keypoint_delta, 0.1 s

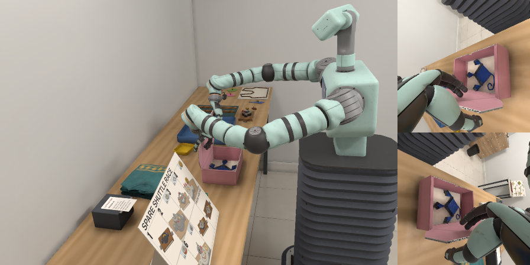R 30 641 1543, -40 92 -2, 36 14 -92, 48, tips 13 9 105, 18 69 105, 4 69 105. L -29 641 1295, -34 92 20, -75 -14 -64, 47, tips 13 -10 104, 18 -69 105, 4 -69 105. Base. Camera 821, -3 40 92, 100 6 0

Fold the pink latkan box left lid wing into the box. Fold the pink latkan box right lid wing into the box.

R502500495504502505490495490t500500500i500501500m500500500 L505500504499501494494494514t500500500i501500500m500499500 B500500500
